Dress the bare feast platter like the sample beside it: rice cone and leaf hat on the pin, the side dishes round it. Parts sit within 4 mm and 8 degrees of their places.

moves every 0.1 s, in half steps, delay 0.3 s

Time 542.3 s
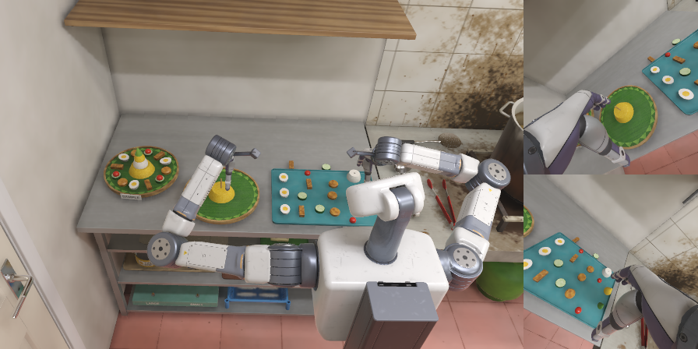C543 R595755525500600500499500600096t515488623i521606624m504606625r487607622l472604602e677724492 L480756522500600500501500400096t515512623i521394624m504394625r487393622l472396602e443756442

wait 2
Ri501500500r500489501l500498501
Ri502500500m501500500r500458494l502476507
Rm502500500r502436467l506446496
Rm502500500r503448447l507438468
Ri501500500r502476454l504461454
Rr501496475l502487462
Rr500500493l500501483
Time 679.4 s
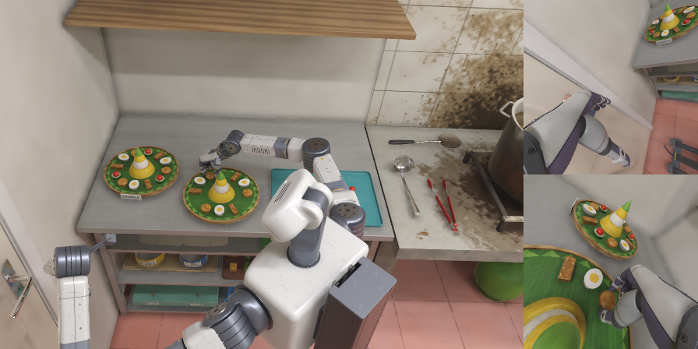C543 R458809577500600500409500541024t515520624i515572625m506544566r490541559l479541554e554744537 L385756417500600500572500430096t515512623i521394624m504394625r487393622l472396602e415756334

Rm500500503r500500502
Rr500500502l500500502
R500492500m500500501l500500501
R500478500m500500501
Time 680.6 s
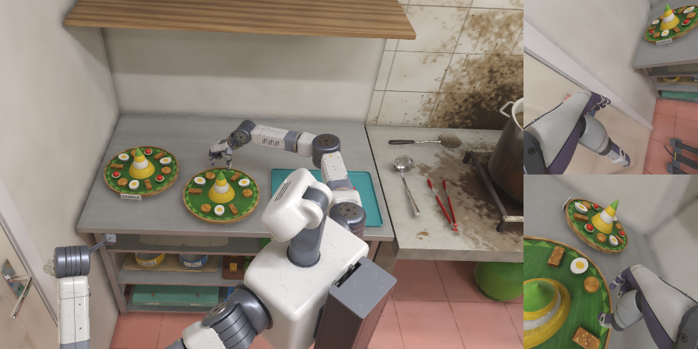C543 R470801585500600500409500541033t515514624i515580625m506543574r490540566l479539559e564741538 L385756417500600500572500430096t515512623i521394624m504394625r487393622l472396602e415756334

R614500525498496501500
R614500522
R616502521
R615502516500498500500
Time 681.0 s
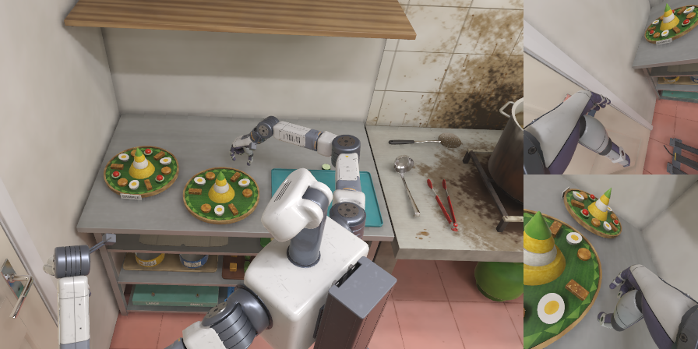C543 R491800591500600500408500539033t515514624i515580625m506543574r490540566l479539559e581741537 L385756417500600500572500430096t515512623i521394624m504394625r487393622l472396602e415756334

R615504516
R614504515499498498500
R615506514499498498500
R614504512500498500500
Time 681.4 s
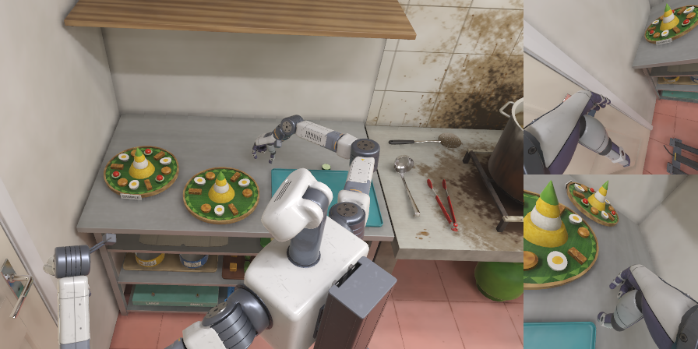C543 R511800595499600500408500538033t515514624i515580625m506543574r490540566l479539559e596741533 L385756417500600500572500430096t515512623i521394624m504394625r487393622l472396602e415756334

R616506511500498500500
R614508509500496500500
R614508509
R616510508
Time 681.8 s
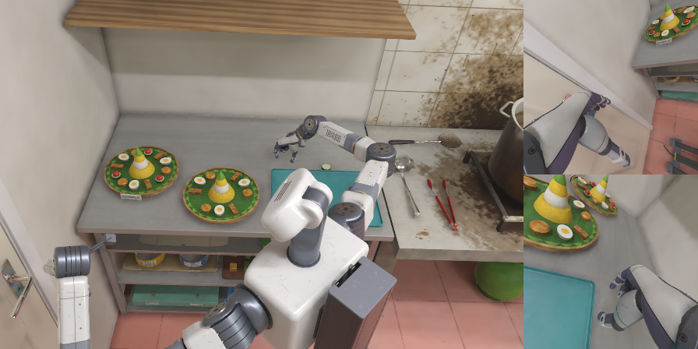C543 R536801598500600500407500537033t515514624i515580625m506543574r490540566l479539559e608740528 L385756417500600500572500430096t515512623i521394624m504394625r487393622l472396602e415756334

R613510508500498500500
R609512506
R591510504
R568510504499498498500
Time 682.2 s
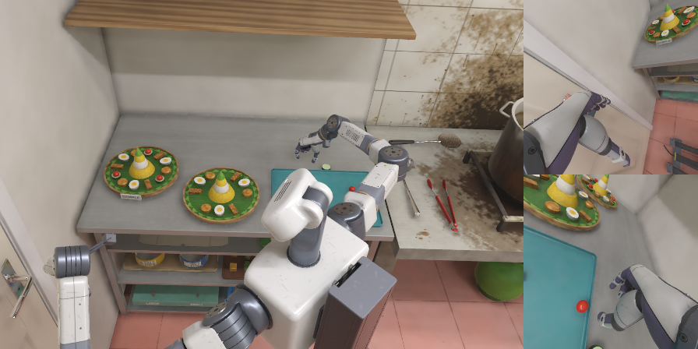C543 R559803600500600500406500535033t515514624i515580625m506543574r490540566l479539559e616739523 L385756417500600500572500430096t515512623i521394624m504394625r487393622l472396602e415756334

R541506502
R518504501
hold
hold
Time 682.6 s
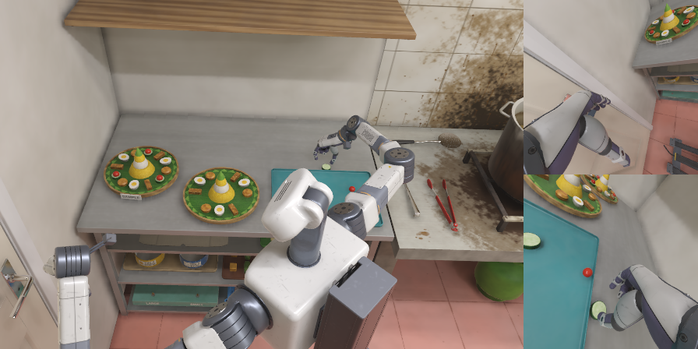C543 R577805601499600500406499534033t515514624i515580625m506543574r490540566l479539559e619738520 L385756417500600500572500430096t515512623i521394624m504394625r487393622l472396602e415756334

R500500500
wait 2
R500516500i500499500
R502532499502500499500
R502538499
R500532500
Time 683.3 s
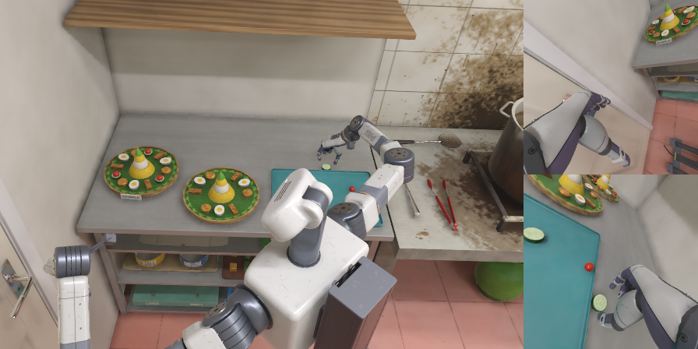C543 R579805601500600499406500533033t515514624i515580625m506543574r490540566l479539559e619738520 L385756417500600500572500430096t515512623i521394624m504394625r487393622l472396602e415756334

R500524500
R500516500
R500508500
hold
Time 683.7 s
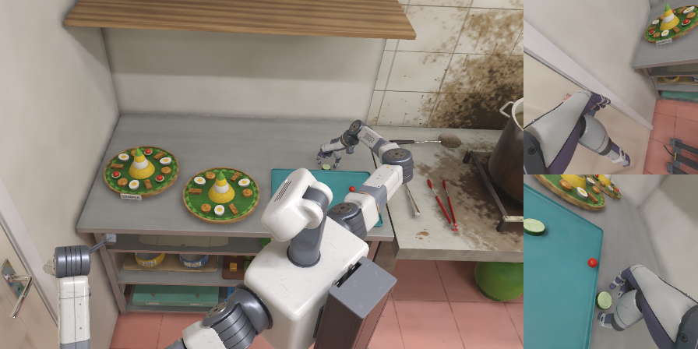C543 R579811601500600500406500533033t515514624i515579625m506543574r490540566l479539559e619739521 L385756417500600500572500430096t515512623i521394624m504394625r487393622l472396602e415756334

hold
hold
Rt500505500i500495500
hold
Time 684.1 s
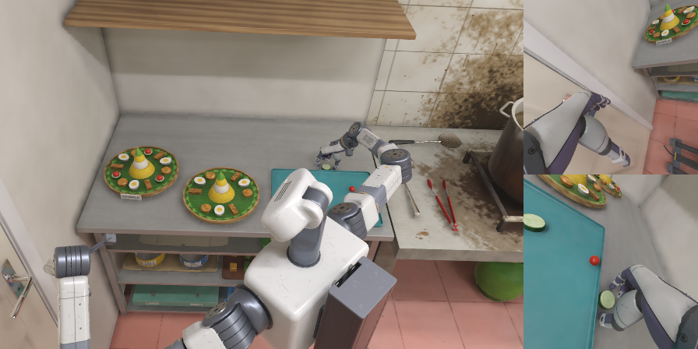C543 R579813601500600500406500533033t515514624i515579625m506543574r490540566l479539559e618740521 L385756417500600500572500430096t515512623i521394624m504394625r487393622l472396602e415756334

Rt500505500i500495500
Rt500504500i500494500
Rt500504500i500494500
Rt500504500i500494500
Rt500504500i500494500
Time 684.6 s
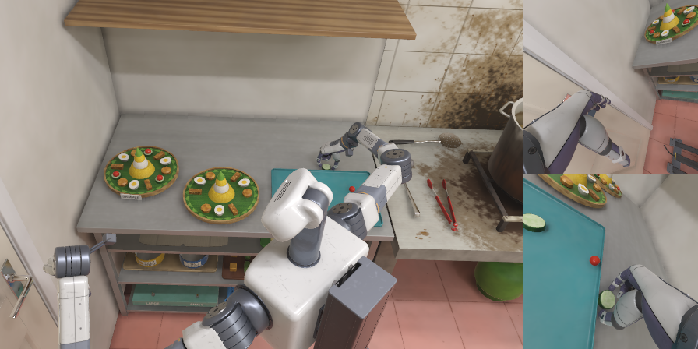C543 R579813601500600500406500533025t515519624i515574626m506543574r490540566l479539559e618740521 L385756417500600500572500430096t515512623i521394624m504394625r487393622l472396602e415756334

Rt500503499i501496499r500500499
Rt500505499i501494498m500500497r500500497l500500498
hold
R498492501t500508499i500493499m500500497r500500497l500500497
R497478502498500501500m500500497r500500497
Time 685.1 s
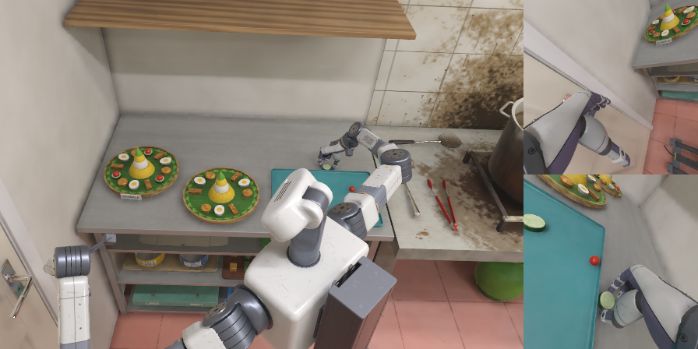C543 R579813601500600500406500533021t515521625i515570626m506543574r490540566l479539559e618740521 L385756417500600500572500430096t515512623i521394624m504394625r487393622l472396602e415756334

R479464508498502501500m500500497r500500497l500501498
R449456516500508500500
R416458515500514500500t501506499m500500497r500501498l500501498
R398466511500518500500
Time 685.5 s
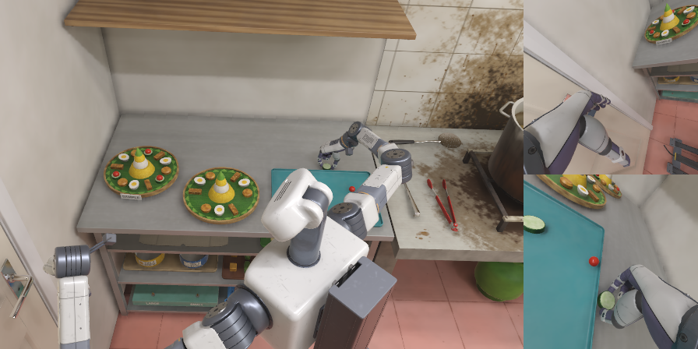C543 R579812601500600500406500533019t515522624i515569625m507543571r490540563l479539556e618740521 L385756417500600500572500430096t515512623i521394624m504394625r487393622l472396602e415756334

R388474504500520500500
R386480495500522500500
R387482490501524502500m500501500r500501499
R387486482501524502500
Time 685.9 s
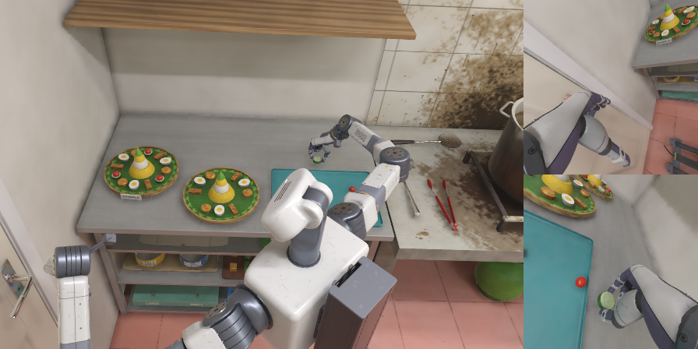C543 R566804604500600499409500541019t515522624i515569626m507544567r490541560l478541554e616739522 L385756417500600500572500430096t515512623i521394624m504394625r487393622l472396602e415756334

R387488480500522500500
R388492477500522500500
R389492476500522500500e455498526
R390496473500524500500
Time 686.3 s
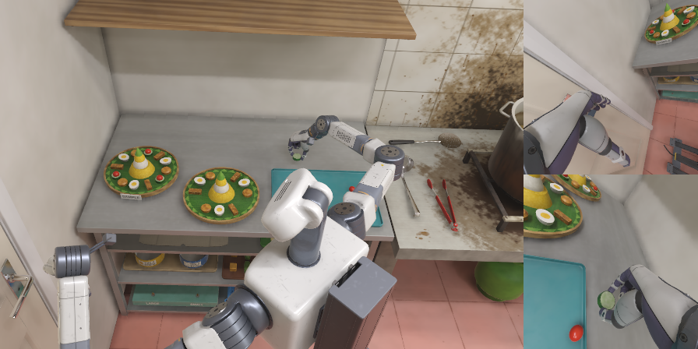C543 R544800602500600500416500554020t515522624i515569626m507544566r490541559l478541554e612740525 L385756417500600500572500430096t515512623i521394624m504394625r487393622l472396602e415756334

R390494470501524502500
R390500467501522502500
R390500467500522500500
R390502467498522501500
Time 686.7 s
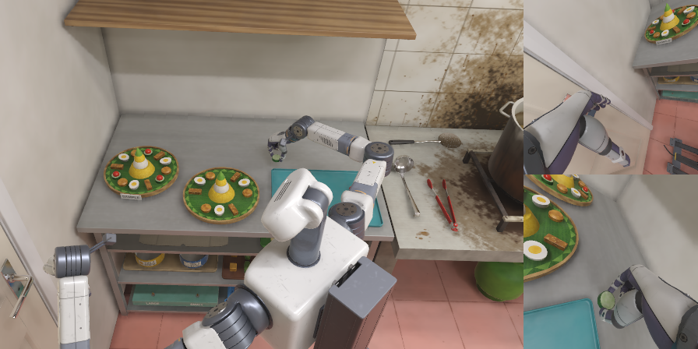C543 R522799597500600500425500566020t515522624i515569626m507544566r490542559l478541554e603740530 L385756417500600500572500430096t515512623i521394624m504394625r487393622l472396602e415756334

R390502467498524501500
R391504464500524500500
R394506465500524500500e406506515
R398510464500522500500e406502511
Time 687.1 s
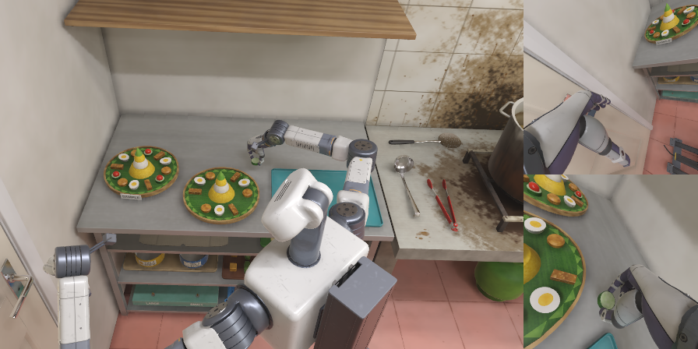C543 R500799591500600500435500576020t515522624i515569626m507544566r490542559l478541554e590742535 L385756417500600500572500430096t515512623i521394624m504394625r487393622l472396602e415756334

R416510471500520500500e416504505
R438508477500518500500
R463504488500514500500
R482504493
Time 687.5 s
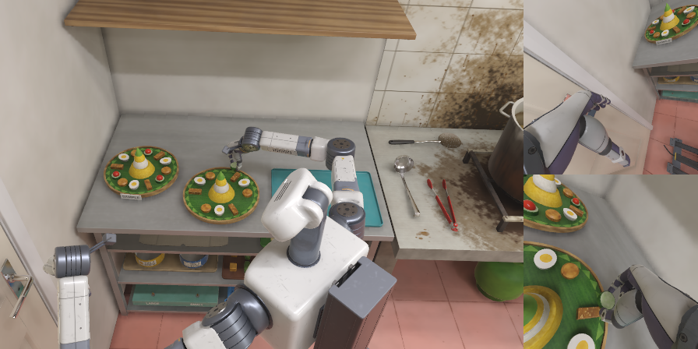C543 R482800585500600500447500585020t515522624i515569626m507544566r490542559l478541554e572744538 L385756417500600500572500430096t515512623i521394624m504394625r487393622l472396602e415756334

hold
hold
hold
R501514502
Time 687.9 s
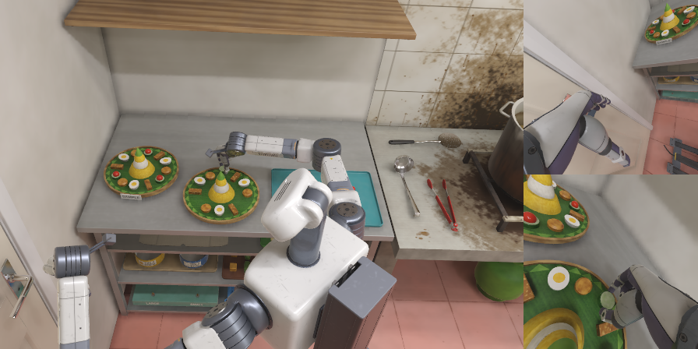C543 R471801581500600500456500590020t515522624i515569626m507544566r490542559l478541554e563745538 L384756417500600500572500430096t515512623i521394624m504394625r487393622l472396602e415756334

R498526501502500499500
R498534501
R500530500
R500524500
R500516500
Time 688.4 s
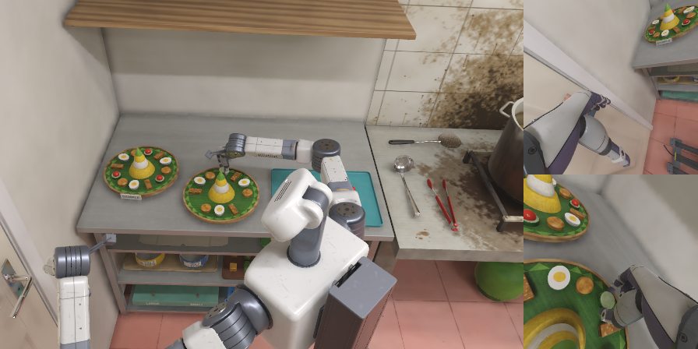C543 R471804581500600500456500590020t515522624i515569626m507544566r490542559l478541554e562746538 L385756417500600500572500430096t515512623i521394624m504394625r487393622l472396602e415756334

hold
hold
hold
Rt500505499i501495499
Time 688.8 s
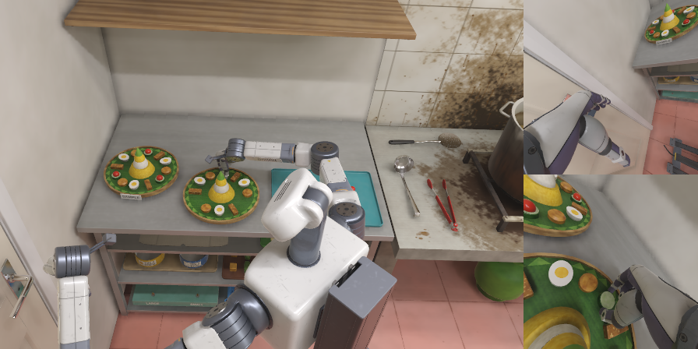C543 R471809581500600500456500590020t515522624i515569626m507544566r490542559l478541554e561748537 L385756417500600500572500430096t515512623i521394624m504394625r487393622l472396602e415756334

Rt500502500i500498500
Rt500499500i500501500
Rt500497500i500503500
Rt500495500i500505500
Rt500491500i500511500m500499503r500500502l500499502
Rt500495500i500508500m500499505r500500503l500499504
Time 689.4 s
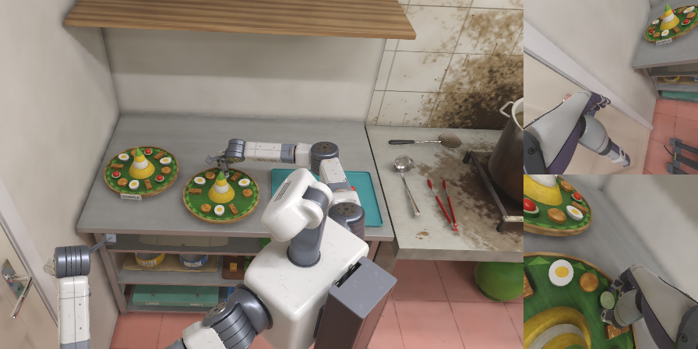C543 R471809581500600500456500590022t515521624i515570626m507544567r490542559l478541554e562748537 L385756417500600500572500430096t515512623i521394624m504394625r487393622l472396602e415756334

Rt500498500m500500506r500500504
Rm500500504l501499504
Rm500500503l500500502
R500498500r500500502
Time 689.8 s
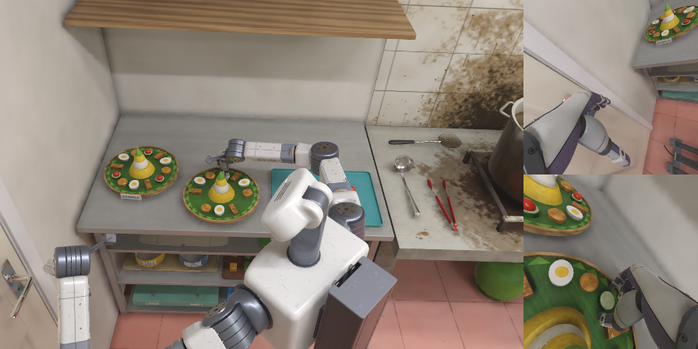C543 R471809581500600500456500590033t515513624i515579626m507543570r490542561l478540556e562748537 L385756417500600500572500430096t515512623i521394624m504394625r487393622l472396602e415756334

R500484500l500500501
R506468498498500501500
R536458488r500499501
R573460478
R600472470e605476496
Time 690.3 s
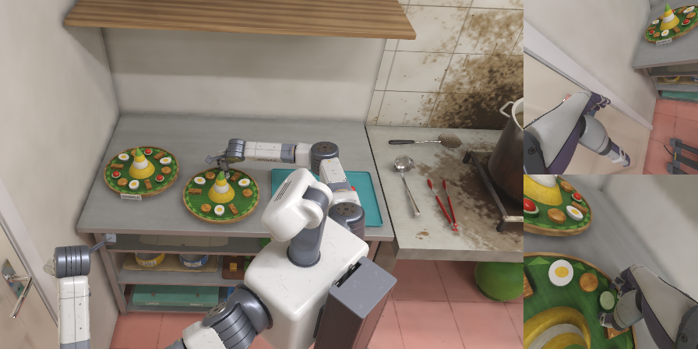C543 R471808581500600500456500590032t515514624i515580626m507543574r490541564l478539559e562748537 L385756417500600500572500430096t515512623i521394624m504394625r487393622l472396602e415756334

R612484466r500499501
R614494465
R614496465
R615500464499500498500
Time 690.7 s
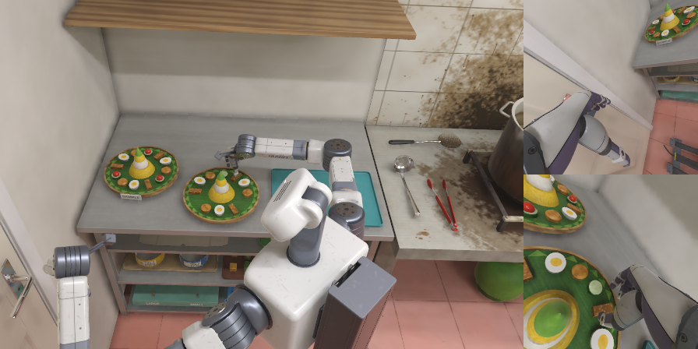C543 R482801577500600500457500590032t515514624i515580626m507543574r490541565l478539560e575744537 L384756417500600500572500430096t515512623i521394624m504394625r487393622l472396602e415756334

R615502464
R615504464
R615506464
R614508465
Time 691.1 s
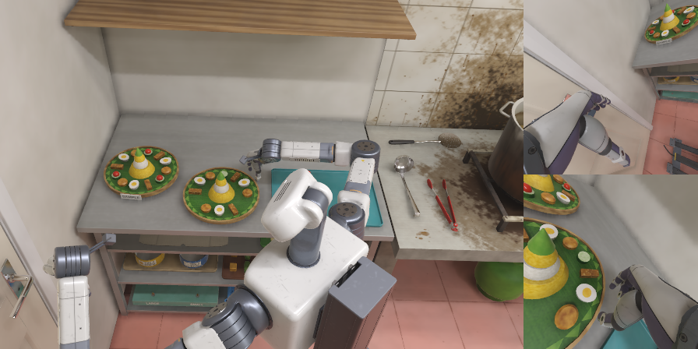C543 R504800571500600500457500590032t515514624i515580626m507543574r490540566l478539560e597742532 L384756417500600500572500430096t515512623i521394624m504394625r487393622l472396602e415756334

R612510466
R609512466
R603514468
R581512474
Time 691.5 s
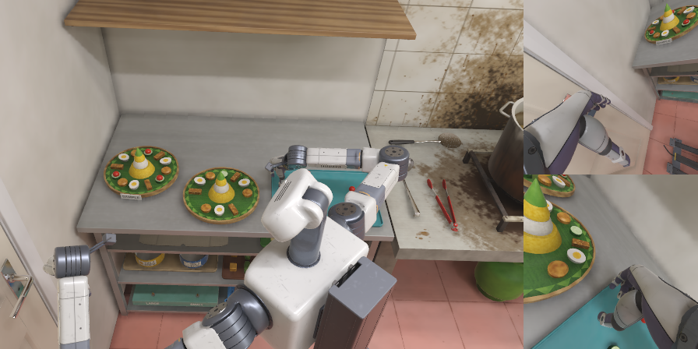C543 R527801564500600500457500590032t515514624i515580626m507543574r490540566l478539560e618738521 L385756417500600500572500430096t515512623i521394624m504394625r487393622l472396602e415756334

R552510483e538488457
R527508492
hold
hold
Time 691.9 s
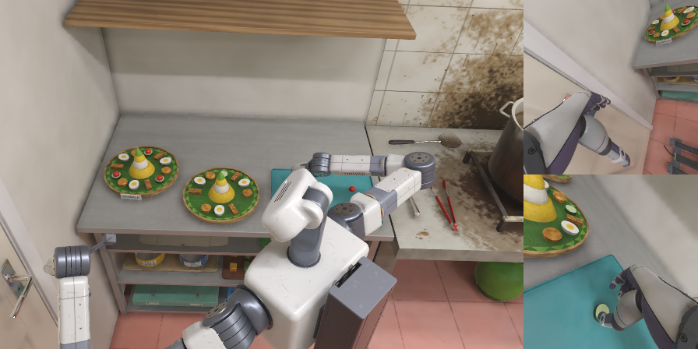C543 R547803558500600500457500590032t515514624i515580626m507543574r490540566l478539560e633732507 L385756417500600500572500430096t515512623i521394624m504394625r487393622l472396602e415756334

hold
hold
R502516499
R502532499
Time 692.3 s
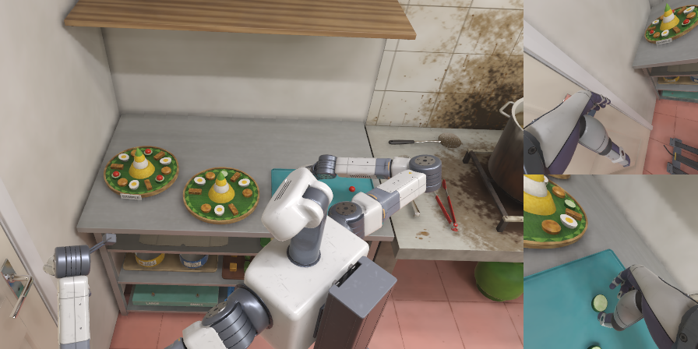C543 R550804557500600500456500590032t515514624i515580626m507543574r490540566l478539560e635731504 L385756417500600500572500430096t515512623i521394624m504394625r487393622l472396602e415756334

R502538499
R500532500
R502524499
R500516500
hold
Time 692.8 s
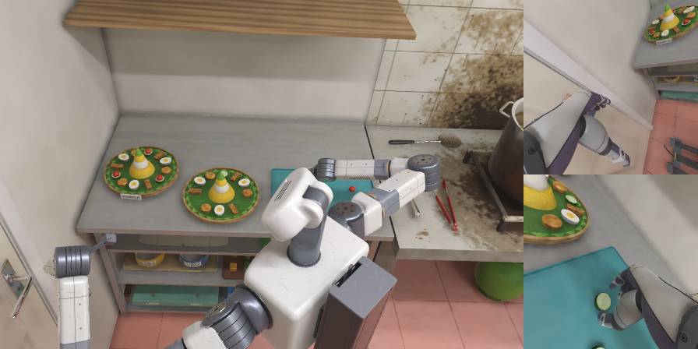C543 R550809556500600500456500590032t515514624i515580626m507543574r490540566l478539560e634732505 L385756417500600500572500430096t515512623i521394624m504394625r487393622l472396602e415756334

hold
R500500500
hold
hold
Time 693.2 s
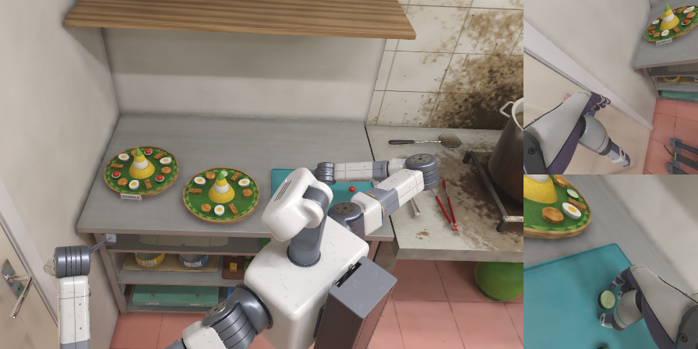C543 R550812556500600500456500590032t515514624i515580626m507543574r490540566l478539560e633732506 L385756417500600500572500430096t515512623i521394624m504394625r487393622l472396602e415756334

Rt500505500i500494500
hold
Rt500505500i500494500
Rt500504500i500493500
Rt500504500i500493500
Rt500504500i500493500
Rt500501499i500497499
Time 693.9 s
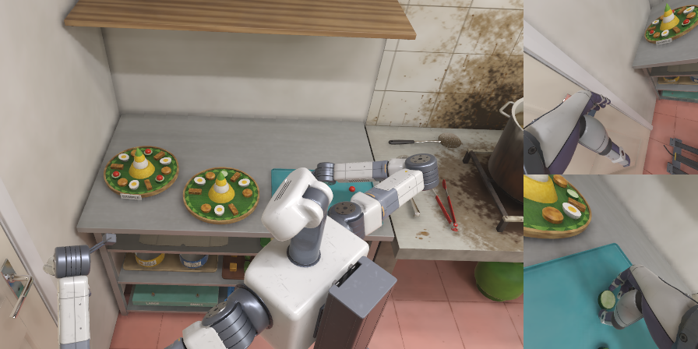C543 R550812556500600500457500590025t515519625i515574626m507543574r490540566l478539560e633732506 L385756417500600500572500430096t515512623i521394624m504394625r487393622l472396602e415756334

Rt500505499i501493498m500500499r500501499l501500499
R500492500t500506499i501493498m500500497r500500497l501500497
R497476500
R479458496t501507499m500500497r500500497
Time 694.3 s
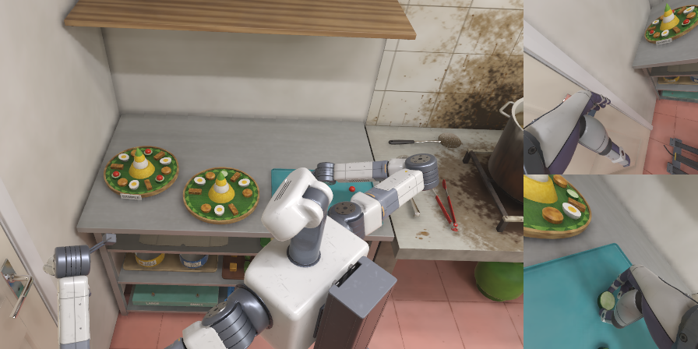C543 R550812556500600500457500590021t515520624i515569626m507543574r490540566l478539560e633732506 L385756417500600500572500430096t515512623i521394624m504394625r487393622l472396602e415756334

R448448487m500500497r500500497l500500498
R414448479m500500497l500500498
R394460475
R385474474m500500497r499501498l500501498
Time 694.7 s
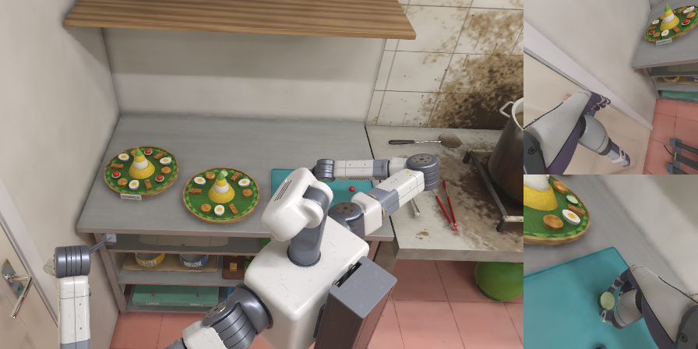C543 R548807556500600500457500590020t515521624i515568625m507544571r491540563l479539557e633732506 L385756417500600500572500430096t515512623i521394624m504394625r487393622l472396602e415756334

R384484472
R383490470
R380496470
R381502472
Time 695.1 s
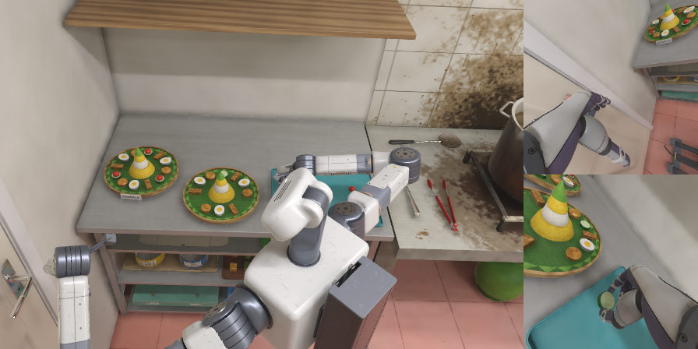C543 R528800551500600500457500590020t515521624i515568625m507544567r490540560l479540554e623736517 L385756417500600500572500430096t515512623i521394624m504394625r487393622l472396602e415756334

R387508472
R406512475e399518536
R432512483e427512522
R461508492e457502512
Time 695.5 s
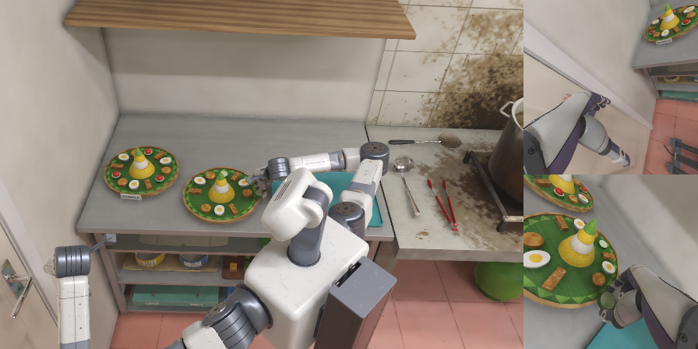C543 R505799545500600500457501590020t515521624i515568625m507544566r490541559l478540554e602741531 L385756417500600500572500430096t515512623i521394624m504394625r487393622l472396602e415756334

R483504498e481504504
Re493502500
R500500500
hold
